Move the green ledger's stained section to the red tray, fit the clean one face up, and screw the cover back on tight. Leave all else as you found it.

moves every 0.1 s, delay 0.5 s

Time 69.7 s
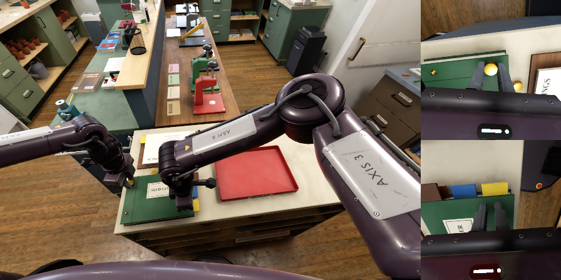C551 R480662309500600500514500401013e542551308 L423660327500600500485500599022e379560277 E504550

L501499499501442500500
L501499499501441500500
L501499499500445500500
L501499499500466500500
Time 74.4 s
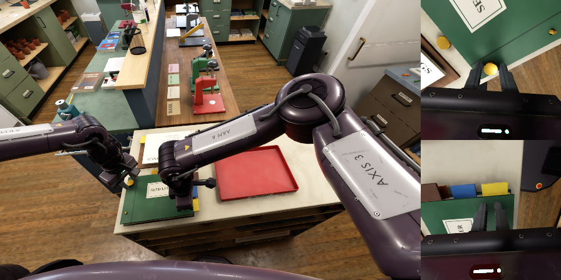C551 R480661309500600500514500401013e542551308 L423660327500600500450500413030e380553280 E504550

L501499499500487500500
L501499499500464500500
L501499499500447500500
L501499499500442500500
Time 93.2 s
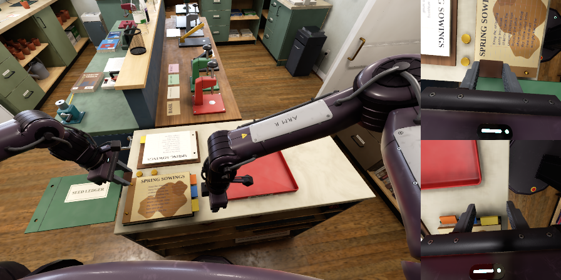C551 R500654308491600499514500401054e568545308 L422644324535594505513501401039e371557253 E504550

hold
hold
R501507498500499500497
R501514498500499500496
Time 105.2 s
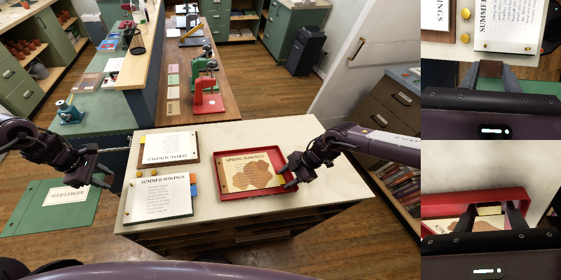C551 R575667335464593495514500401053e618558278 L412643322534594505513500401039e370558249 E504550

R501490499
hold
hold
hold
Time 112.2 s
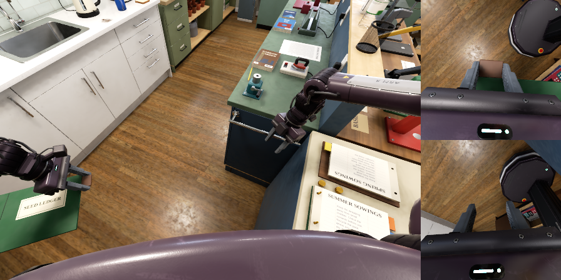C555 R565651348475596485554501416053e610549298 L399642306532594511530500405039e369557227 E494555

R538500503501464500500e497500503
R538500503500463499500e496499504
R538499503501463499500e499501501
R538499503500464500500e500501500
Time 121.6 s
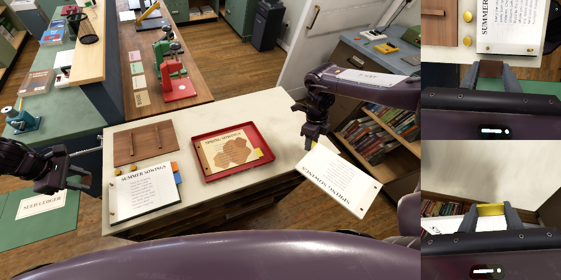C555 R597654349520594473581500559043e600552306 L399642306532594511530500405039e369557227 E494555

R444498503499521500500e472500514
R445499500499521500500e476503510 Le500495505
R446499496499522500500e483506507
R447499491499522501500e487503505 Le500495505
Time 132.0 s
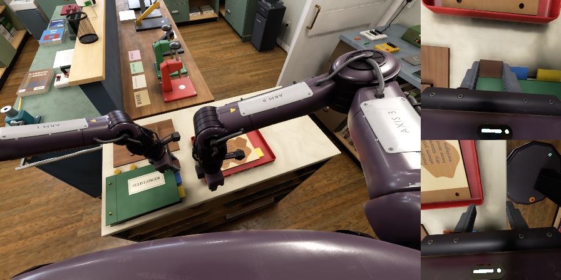C555 R500651310500600500533500405052e568554319 L466661331532594512533500405039e390562284 E494555

hold
L501489500
L499479500500497501500
L488475500499484503500
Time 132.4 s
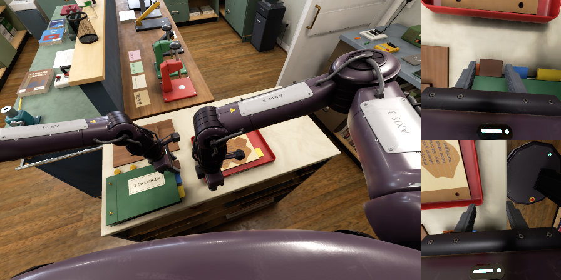C555 R500651311500600500533500405052e568554319 L466661331532594511533500405050e389562284 E494555

L475478499497470504500
L465486499496459505500
L460494499495453506500e493496492
L458498499493451505500e497497496
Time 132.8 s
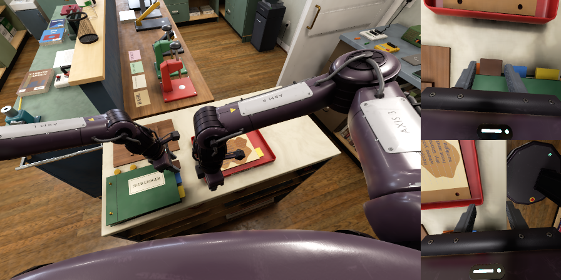C555 R500651311500600500533500405052e568554319 L466657331532594512534501406050e388560283 E494555

R500500499500500500494 L459498498492451503500e499499497
R492500498 L460498497492450502500e498500497
R481499496500500500482 L460498496492450501500e498500497
R467499494 L460498495492451500500e496499495
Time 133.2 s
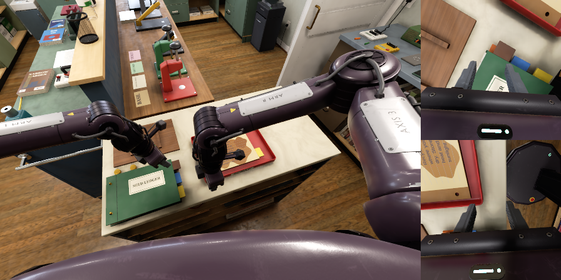C555 R500651311500600500533500405052e568554320 L452651331515597520580500440050e384558278 E494555

R456499492500500500469e452495501 L462498495492451498500e499499498
R450499491e446493496 L467498496494450497500e495502492
R451500492501500500482 L472499496496450497497e495506491
R458505492 L479499496497450497500e496503493
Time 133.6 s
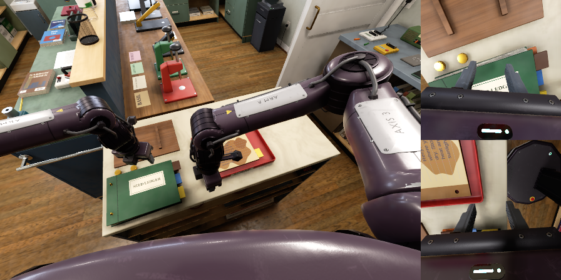C555 R496652310500600500533500405052e563555320 L433651330499599513599499511050e381558275 E494555

R469511494 L486499497499450498496
R484515497 L491500497500450499500
R496516498 L494501497500450500500
R501513499 L495502497500450500500
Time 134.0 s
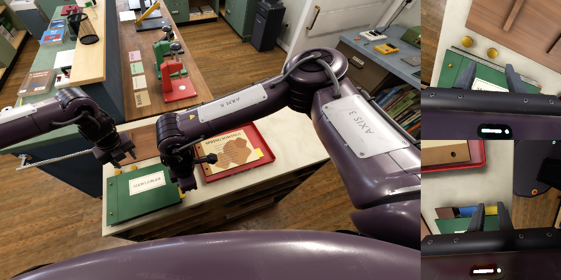C555 R476652307501600500533500405013e542554319 L418651329498600502564500577050e380559270 E494555

R502509499 L495502497500450500496
R501504499 L494501497500450500500
L494501496500450500500e499503497
R501502499 L494502497500450500500e499500498
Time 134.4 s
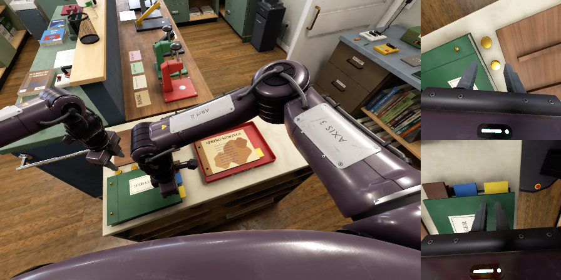C555 R467658305501600500532500405013e533559316 L413651328500600500493500600046e378560267 E494555

L494502497500450500496
L495501497500451500500
L495501497500454500500
L496501498500464500500
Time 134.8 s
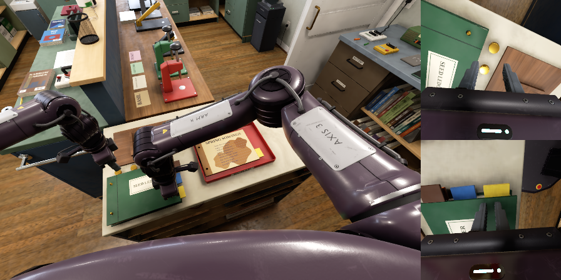C555 R467661305500600500533500405013e532560316 L410652327500600500426500567042e377562265 E494555

L497500498500476500500
L499499499500488500500
L501499499500496500500
hold
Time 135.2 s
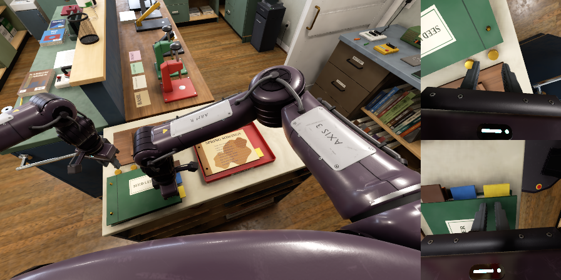C555 R467660306500600500533500405013e532560316 L407653326500600500400500500038e376563263 E494555

hold
L501506499
L501513499500500500497
L502520499
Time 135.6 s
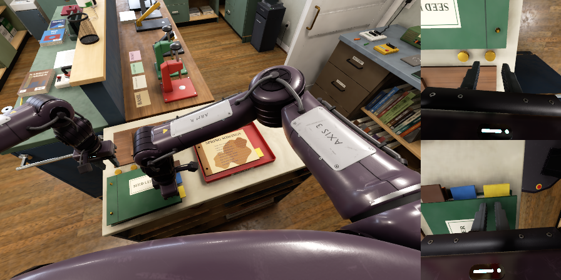C555 R467660306500600500533500405013e532560316 L406653326500600500403500477038e376563262 E494555

L502524499
L502521500
L501516500
L501512499
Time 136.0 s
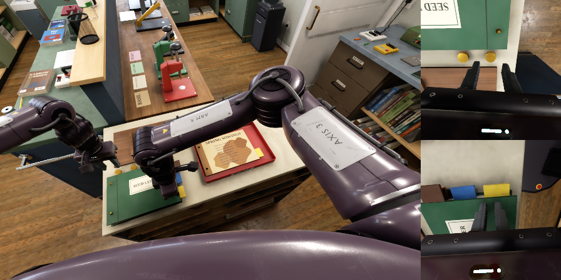C555 R467660306500600500533500405013e532560316 L406656326500600500403500477038e376564263 E494555

L501509498500500500477
L501504499
hold
hold
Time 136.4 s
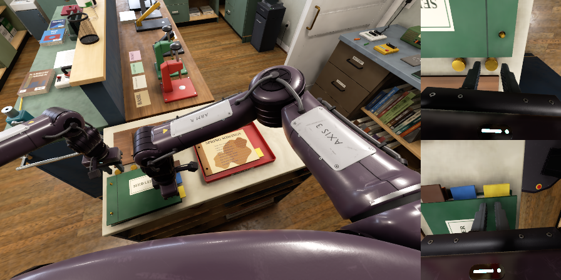C555 R467660306500600500533500405013e532560316 L407666326500600500403500477035e378568264 E494555

hold
hold
L501492499e499494500
L501482499
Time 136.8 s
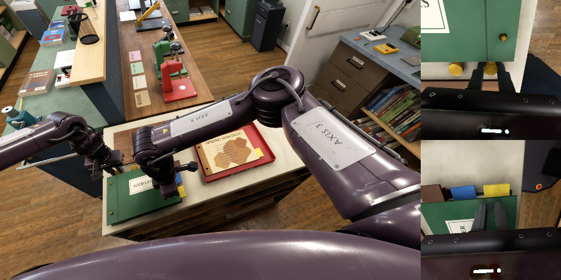C555 R466660306500600500533500405013e532560316 L407668326500600500403500477023e378569265 E494555

L501469500
L501460498500501500500
L501457494500503500500
L501461489500506500500e495482493
L502474482500511500500e494481489
L503487477500515500500e494487486
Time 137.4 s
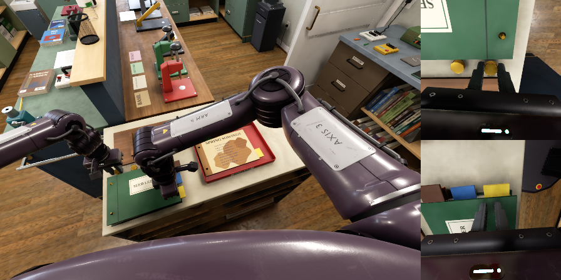C555 R467661306500600500533500405013e532560316 L407663326500600500403500477023e377566264 E494555

L502496474499517500500e495495485
L502499476499516500500e495497484
L502504483500511500500
L502509491500505500500
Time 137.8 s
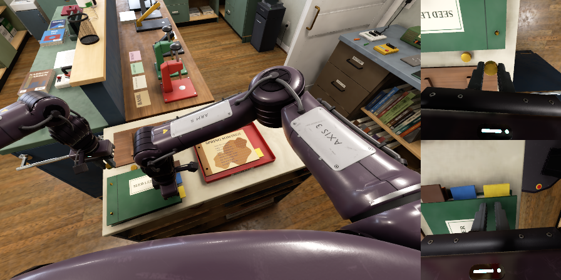C555 R467661306500600500533500405013e532560316 L407646323500600501401500484023e374558258 E494555

L501507496
hold
hold
L501499499
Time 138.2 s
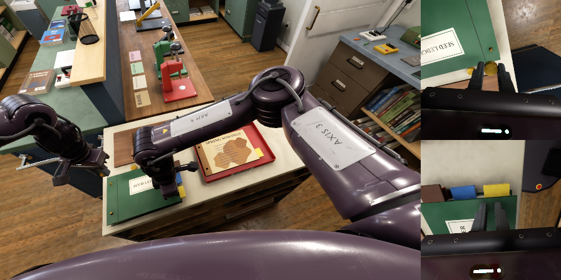C555 R467661306500600500533500405013e532560316 L408645313500600500400500508023e372557251 E494555

L501500499
L501505499
L501510498
L501515498
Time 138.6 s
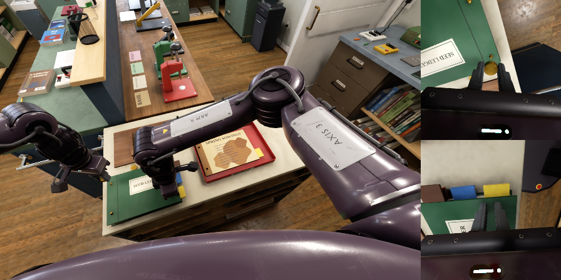C555 R467661306500600500533500405013e532560316 L408647311500600500401500510023e372557251 E494555

L501517499
L501515499
L500510499
L500505498
L501501499
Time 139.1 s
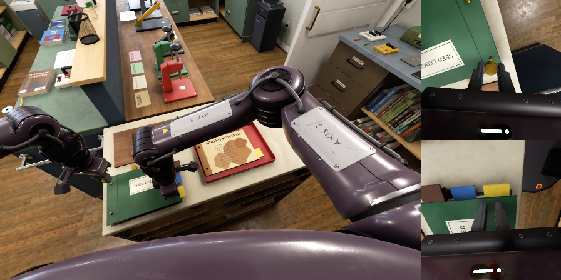C555 R467661306500600500533500405013e532560316 L408652311500600500400500510023e372558252 E494555

hold
hold
hold
L501501499
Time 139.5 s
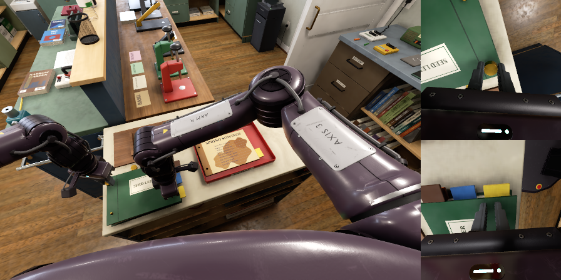C555 R467661306500600500533500405013e532560316 L408657311500600500401500510023e372560253 E494555

L502503500
L501504500
L501503499
L501502499
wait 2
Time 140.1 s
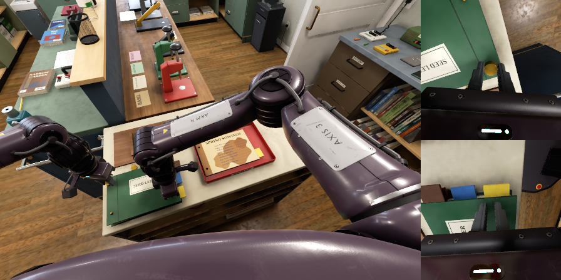C555 R467661306500600500533500405013e532560316 L408657311500600500401500510023e372560253 E494555

L502500499500525500500
L502500499500550500500
L502500499500558500500
L502500499500559500500e500495503
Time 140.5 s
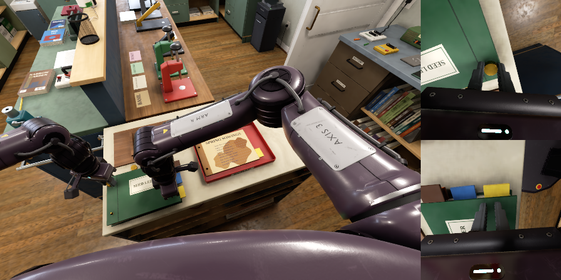C555 R467661306500600500533500405013e532560316 L408659311500600500401500510023e372560253 E494555

L502500499500559500500
L502500498500559500500
L503500498500559500500
L503500498500559500500
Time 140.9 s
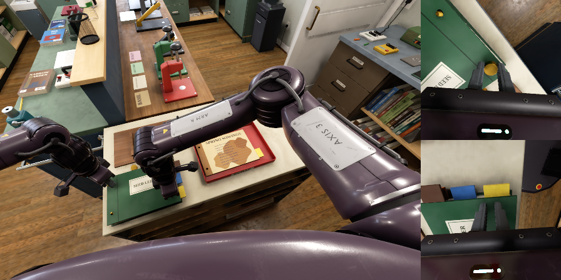C555 R467661306500600500533500405013e532560316 L408659311500600500422500563023e373560253 E494555

R501502499500500500500 L503500498500560500500
L503500497500560500500e500496502
L503500497500559499500
L503500497499559499500
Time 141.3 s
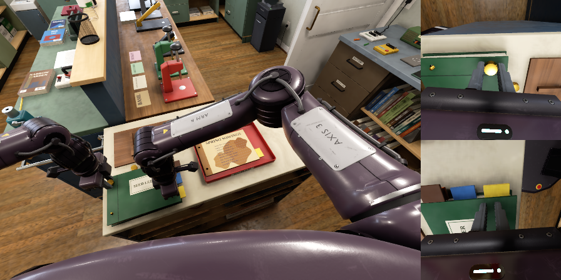C555 R467661306500600500533500406013e533560316 L407659311500600500500500600023e373559254 E494555

L502500497499559500500
L502500497499559500500
L502500496499559500500e500495503
L502500496499559500500e501494504
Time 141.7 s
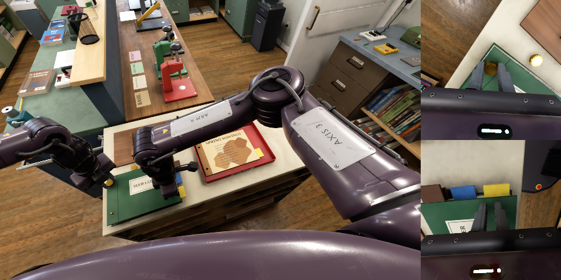C555 R467661305500600500533500406013e532560316 L407659311499600501578500563023e373557254 E494555

L501500497499559500500
L501500497500559500500
L501500497500559501500
L500500497499559501500
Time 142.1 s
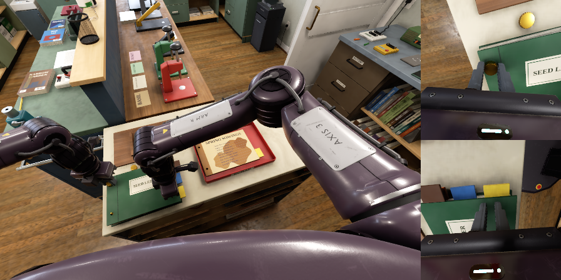C555 R467661306500600500533500406013e532560316 L408659311500600501598500479023e373556255 E494555

L500500497499559501500e500495506
L500500498500554500500
L500500498500534500500
hold
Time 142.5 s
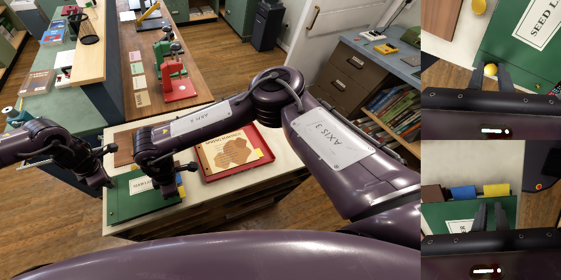C555 R466661306500600500533500406013e532560316 L408659311500600501545501411023e373556255 E494555

hold
hold
L500500498500500501510
L500500498500500501508
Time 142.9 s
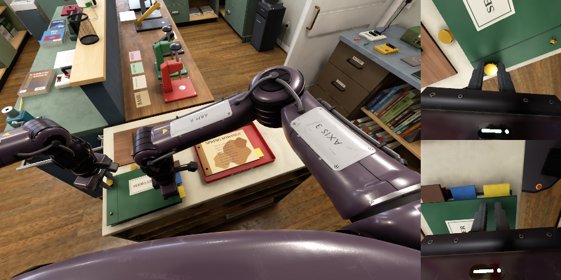C555 R466661306500600500533500406013e532560316 L408659311500600501474501403023e373554256 E494555

hold
hold
L501499500500499500500
hold
L501499500500486500500
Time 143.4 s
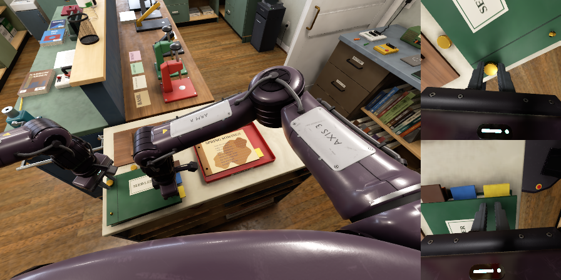C555 R466661306500600500533500406013e532560316 L408659311500600501472501404024e373554256 E494555

L501499499500463500500
L501499499500447500500
L501499499500442500500
L501499500500442500500e500501502
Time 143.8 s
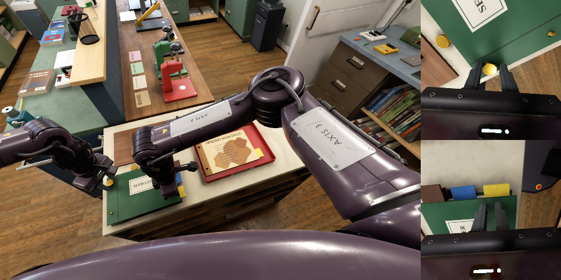C555 R467661306500600500533500406013e532560316 L408659311500600500472500404031e373554256 E494555

L501499500500442500500
L501499500501441500500
L500500499500441500500
L501500498500441500500e500501501
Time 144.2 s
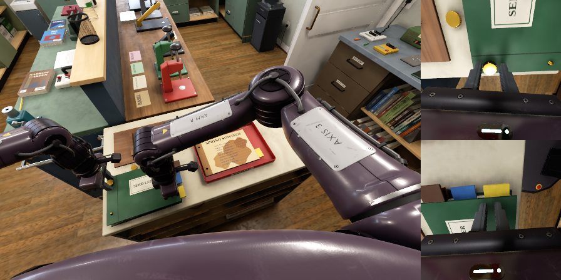C555 R467661306500600500533500406013e532560316 L408659311500600500541500409031e373556255 E494555

L501499499500442500500
L501499500500442500500
L501500499500441500500
L501499499500441500500
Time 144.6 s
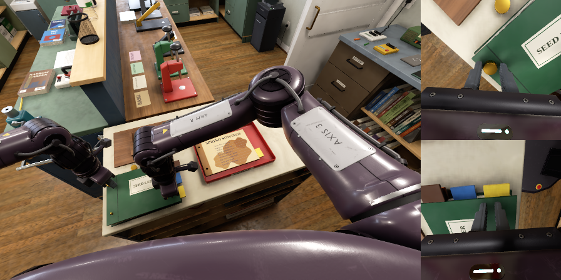C555 R466661306500600500533500406013e532560316 L408659311500600500597500475031e373557255 E494555

L501499499500442500500e501500503
L501499499500442500500
L501499500500442500500
L501500499500441500500
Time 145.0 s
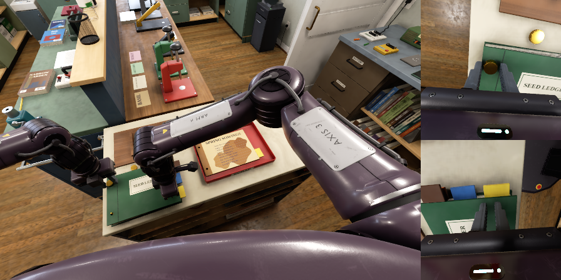C555 R466661306500600500533500406013e532560316 L408659311500600500580500559031e372558254 E494555

L501499499500441500500
L501499499500441500500
L500499499500442500500e501500503
L500499499500442500500
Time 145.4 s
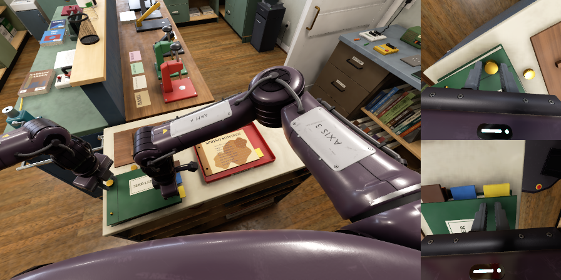C555 R466661306500600500533500406013e532560316 L408659311500600500505500600031e372559254 E494555

L501499500500442500500
L501500499500441500500
L501499500500441500500
L501499499500441499500
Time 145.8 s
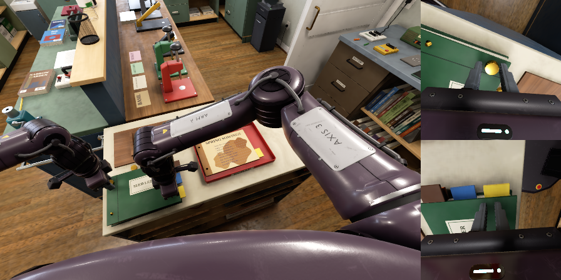C555 R466661306500600500533500406013e532560316 L408659311500600500425500566031e372560253 E494555

L501499499500442499500e500501500
L501500499500455500481
L501499500500478500500
hold
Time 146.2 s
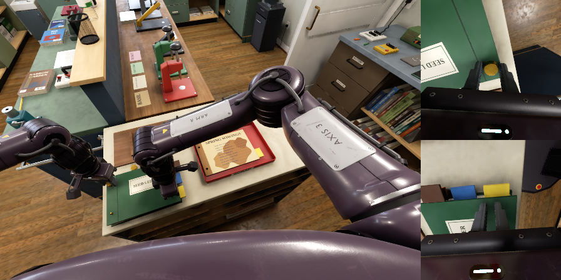C555 R466660306500600500533500406013e532560316 L408659311500600500401500483031e372561253 E494555

hold
hold
hold
hold
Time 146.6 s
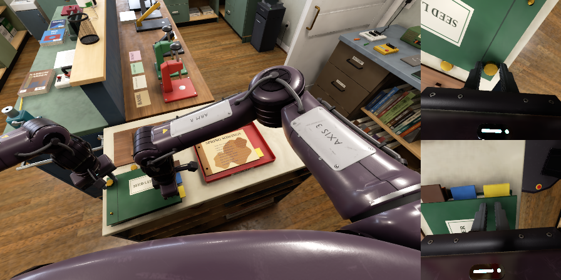C555 R466660306500600500533500406013e532560316 L408659311500600500431500428031e372561253 E494555

hold
L501499499500513501500
L501499499500537501500
L501499499500553500500
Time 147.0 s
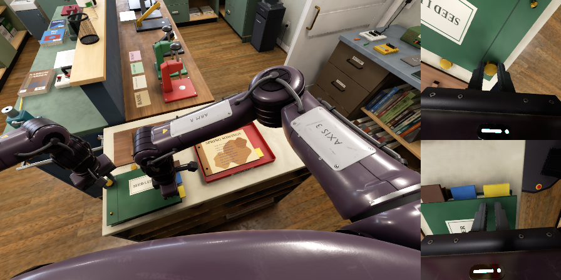C555 R466660306500600500533500406013e532560316 L408659311500600500431500428022e372561253 E494555

L501499499500558500500e501496504
L501499499500559500500
L502499499500559500500
L502499499500558500500
L502499499500559500500
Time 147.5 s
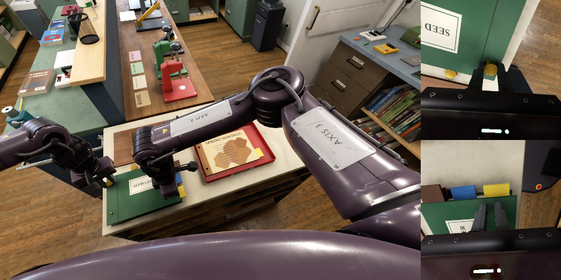C555 R467660306500600500533500406013e532560316 L408659311500600500405500468022e372561253 E494555

L502499499500559500500e501495505
L502500499500558500500
L502499499500559500500
L503499498500559500500
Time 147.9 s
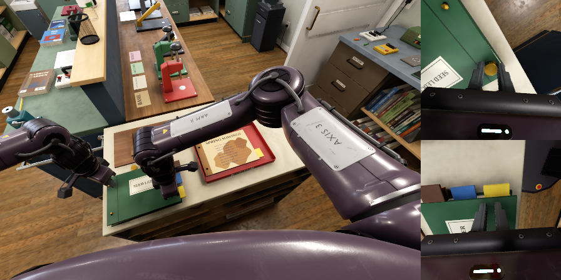C555 R467661306500600500533500406013e532560316 L408659311500600500415500553022e373560253 E494555

L503499498500559500500
L503499498500559500500
L503499498500559500500e500495503
L503500498500558500500
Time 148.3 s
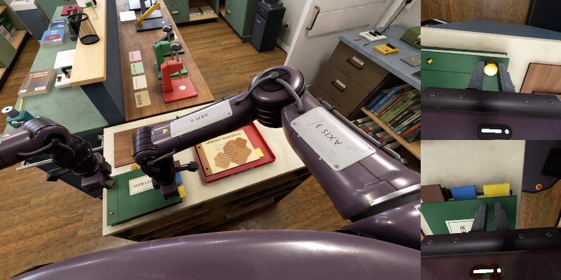C555 R467661306500600500533500406013e532560316 L407659311500600500489500599022e373559254 E494555

L502499497500558500500
L502499497500559500500
L502499497500559500500
L502499497499559500500
